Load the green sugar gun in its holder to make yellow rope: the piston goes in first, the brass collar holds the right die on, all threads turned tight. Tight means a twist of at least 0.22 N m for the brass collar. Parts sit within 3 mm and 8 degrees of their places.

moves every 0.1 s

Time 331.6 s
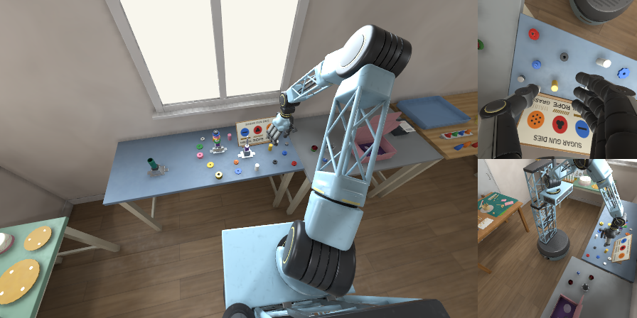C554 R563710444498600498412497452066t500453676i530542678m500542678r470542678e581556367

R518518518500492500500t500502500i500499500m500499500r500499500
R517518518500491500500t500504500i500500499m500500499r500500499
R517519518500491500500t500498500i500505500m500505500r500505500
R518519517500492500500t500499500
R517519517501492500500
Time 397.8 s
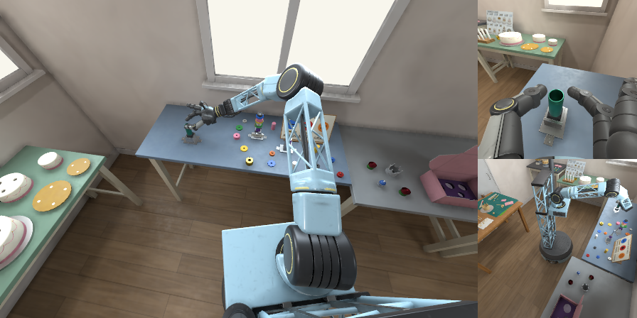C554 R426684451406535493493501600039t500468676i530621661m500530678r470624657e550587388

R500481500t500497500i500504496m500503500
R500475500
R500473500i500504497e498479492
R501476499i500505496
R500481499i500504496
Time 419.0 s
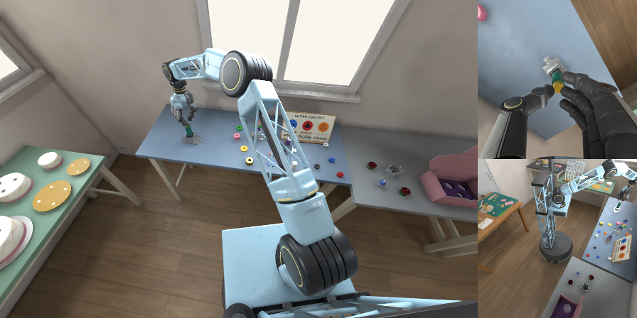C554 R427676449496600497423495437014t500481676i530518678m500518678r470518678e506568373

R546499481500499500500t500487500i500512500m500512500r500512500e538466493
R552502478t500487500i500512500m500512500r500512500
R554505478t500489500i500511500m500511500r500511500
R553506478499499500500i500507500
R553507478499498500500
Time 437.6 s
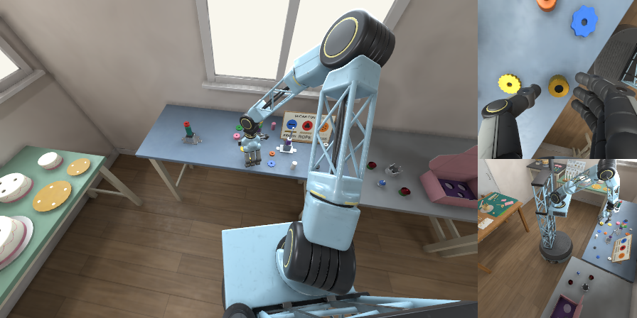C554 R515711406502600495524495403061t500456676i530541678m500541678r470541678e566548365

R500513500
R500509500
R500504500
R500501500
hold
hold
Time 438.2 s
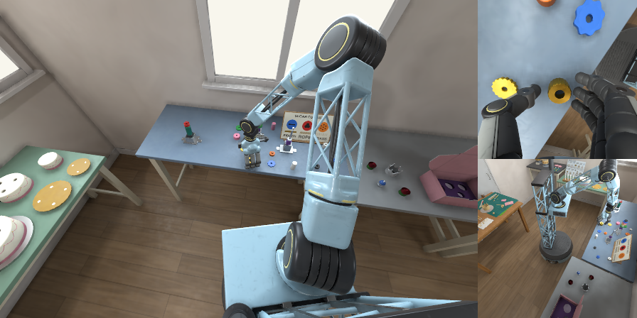C554 R515715406502600495524495403061t500456676i530541678m500541678r470541678e565551368

hold
Rt500503500i500497500m500497500r500497500
Rt500507500i500494500m500493500r500493500
Rt500510500i500490500m500490500r500490500
Rt500512500i500489500m500488500r500489500
Rt500512500i500489500m500488500r500489500
Rt500501500i500500501m500499500r500500501
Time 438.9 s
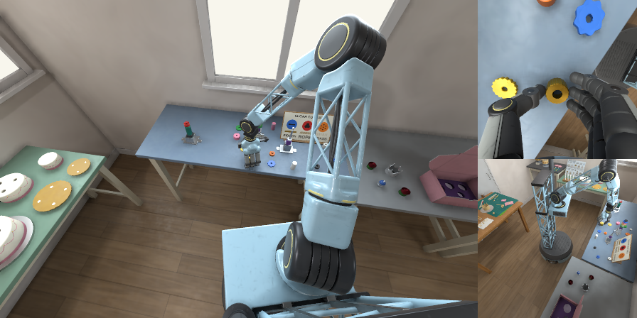C554 R515715406502600495524495403041t500467676i530529678m500531678r470529678e565551368

Rt500504499i500500499m500498499r500500499
Rt500509497i500499499m500494498r500499499
Rt500513496i500495498m500492498r500495498
Rm500492498
R499496500t500512496i500495499m500488497r500495499
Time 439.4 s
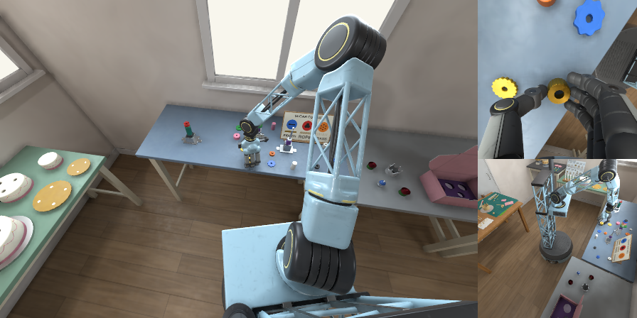C554 R515715406502600495524495403039t500471675i530526676m500533679r470525676e565551368

R498490501t500511497i500496500m500486497r500496500
R490483504
R478478510500499500500i500498500m500485497r500498500
R465475515500496500500i500498500m500484497r500498500
R458475518500493500500
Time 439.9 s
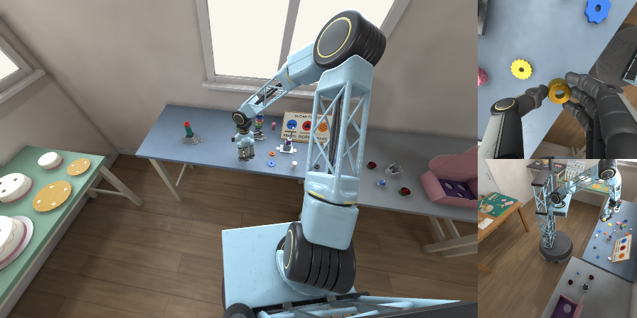C554 R504705411502600495528495404039t500472674i530522676m500534679r470521676e562548366

R454475519500492500500t500510498m500483496
R453476521500492500500
R453477521500491500500
R453478521500491500500t500511497i500499500m500482496r500499500
R453477520500491500500
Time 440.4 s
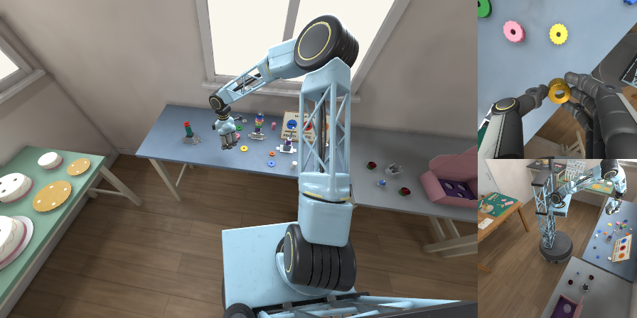C554 R479692422503600495542494410038t500472675i530521676m500534679r470520676e552551370

R452477520500491500500
R452477521500491501500
R452478521501491501500
R453478521501491500500
R453477520501491500500
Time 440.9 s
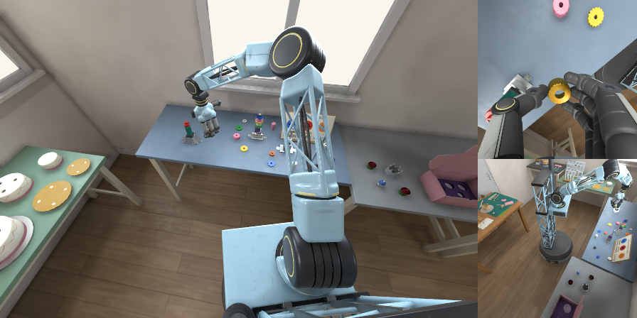C554 R454680433504600496557494418038t500472675i530520676m500534679r470520676e537559375

R453478520500491500500
R453478521500491500500
R453479520501491500500
R454481519501491501500
R458485518501491501500t500512497i500499500m500481495r500499500
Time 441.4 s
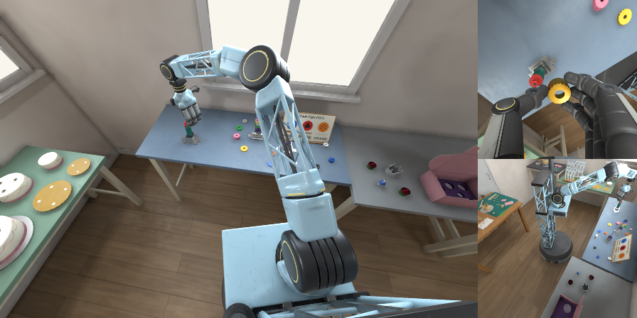C554 R430669444504600496570494428038t500472675i530520676m500534679r470520676e518570378

R465490516501491500500e469528504
R474497511501493500500e480529507
R484502507501495500500e492526508
R493504504e499518507
hold
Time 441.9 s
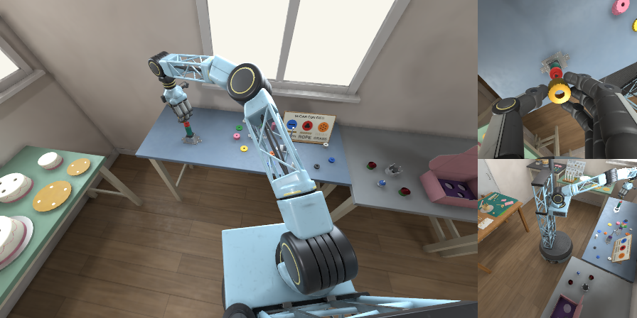C554 R420669448505600497576494435038t500472676i530519676m500534679r470519676e508584381

hold
hold
hold
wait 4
R500500499
hold
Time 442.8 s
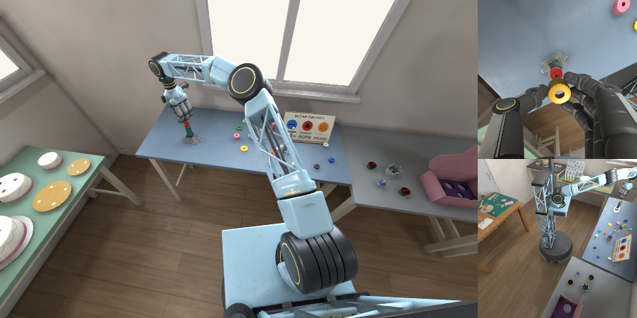C554 R420669448505600497576495435038t500472676i530519676m500534679r470519676e509584381

hold
hold
R503505505499500500500e502512505
R505512510498500500500e503526510
R506517510498500499500e503531511
R504517507498500499500e500529509
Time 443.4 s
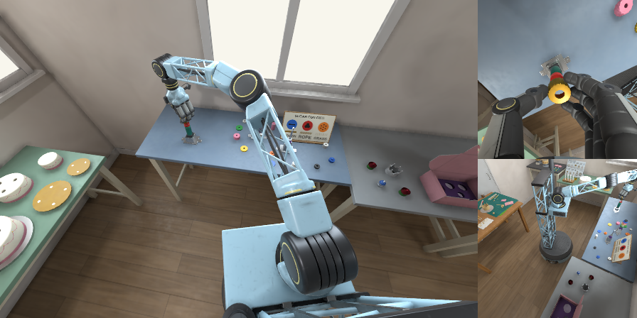C554 R422673451505600495576493435038t500472676i530519676m500534679r470519676e510592384

R501515502498500499500e498524506
R500515501e499516503
R500514500501500500500e506508502
R501513499503500502500
R501511500504500504500
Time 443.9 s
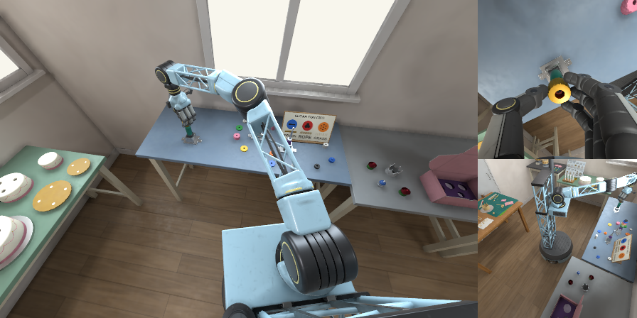C554 R422681452505600495576493436038t500472676i530519676m500534679r470519676e511599387

R502509499505500505500
R501505499504500504500
hold
hold
hold
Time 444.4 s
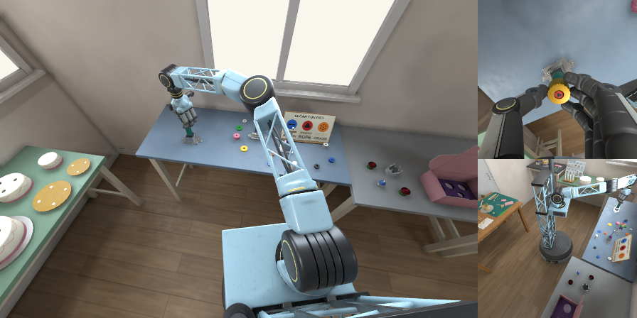C554 R423683452500600500576500435038t500471676i530519676m500533679r470519676e517597388

hold
R500502500500513501500
R500502500500527501500
R501502500500538500500e493482493
R501502499500544500500e484467486
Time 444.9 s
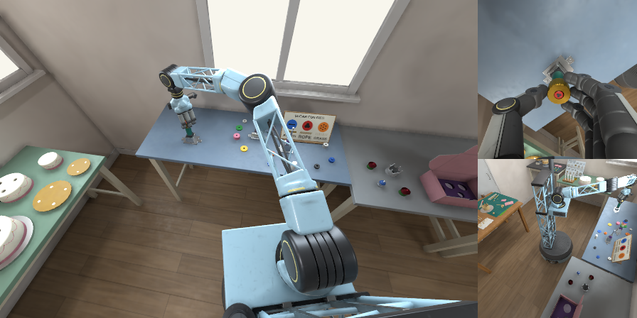C554 R422683452500600499551499414038t500471676i530519676m500533679r470519676e516594387

R501501500500547500500
R501501500501546500500
R502501501500544500500
R501501499500543500500
R500501500501544500500
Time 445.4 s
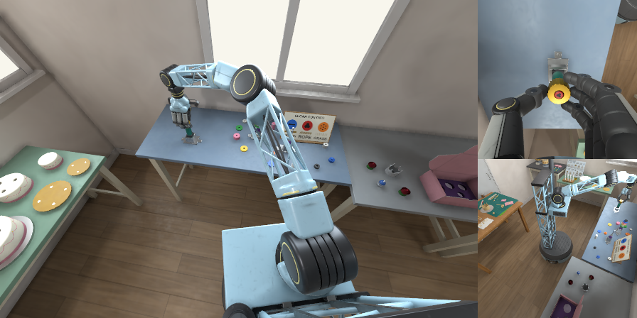C554 R423683452500600499472499404038t500471676i530519676m500533679r470519676e511585382

R501501499501544500500
R501501499500545500500
R500501499500545500500
R500501499500545500500
R500500499500545500500
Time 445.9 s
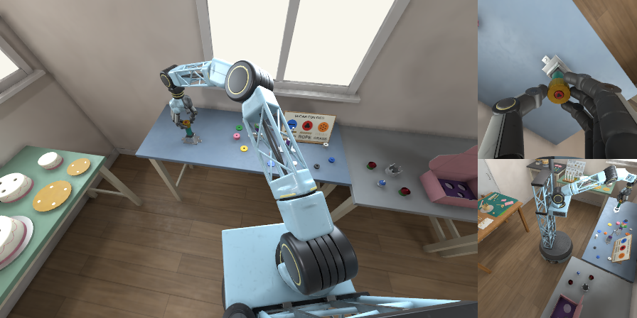C554 R423684451499600499411499455038t500471676i530519676m500533679r470519676e507580379

R500500499500545499500
R500501499500545499500
R499500499501546500500
R500500500500546500500e492495494
R499501499500545499500
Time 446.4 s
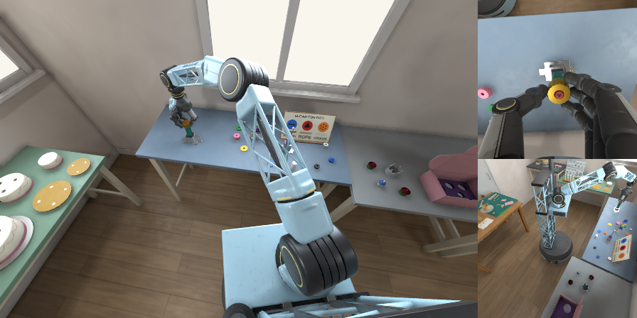C554 R423684451499600500404499527038t500471676i530519676m500533679r470519676e502575375

R499500500500545499500
R499500499500545500500
R499500500500545500500
R500500500500545500500
R499500500500545500500e491498496
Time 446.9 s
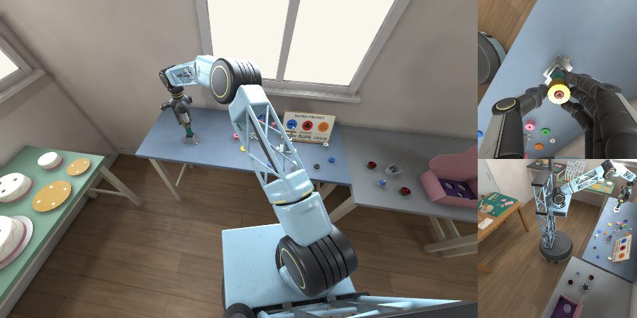C554 R423684450500600500455500589038t500471676i530519676m500533679r470519676e496572371

R499500500500546500500
R499500500499547500500
R499500500499547500500
R499500500500547500500
R499500501500547500500
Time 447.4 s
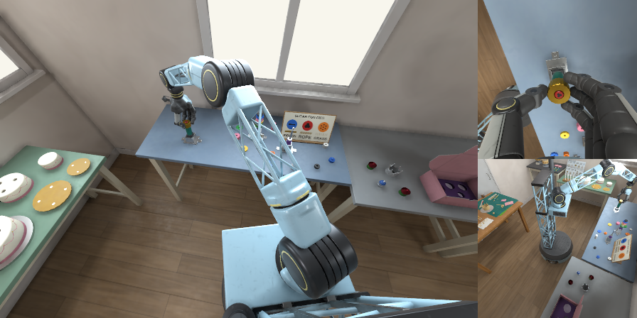C554 R422684451500600500545500589038t500471676i530519676m500533679r470519676e491571367

R499500500500547500500
R499500501500547500500
R500500501500547500500t500511497m500481495
R500500501499547500500
R500499501499547500500
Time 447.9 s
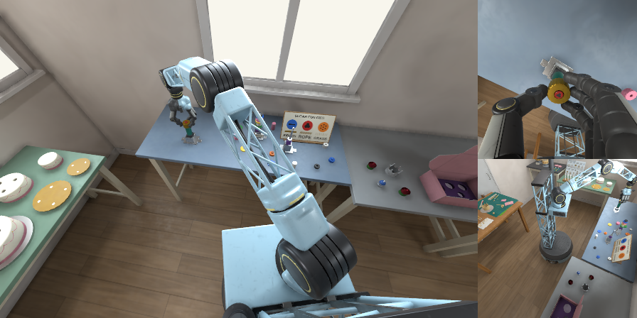C554 R422684451500600500597500524038t500471676i530519676m500533679r470519676e484571363

R500500501500547500500
R500499501501548500500e492499494
R500499501500548501500
R501500501500540501500
R500499500500526500500
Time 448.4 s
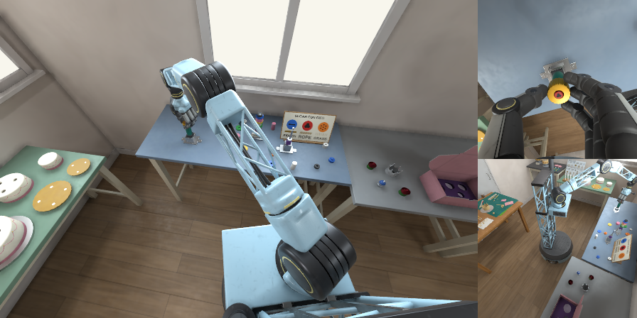C554 R422684452500600499583500444038t500471676i530519676m500533679r470519676e479572360

R500499500500517500500
R500500501500514500500
R501500501501513500500
R500499500501513500500
R500499500500513501500e493500494
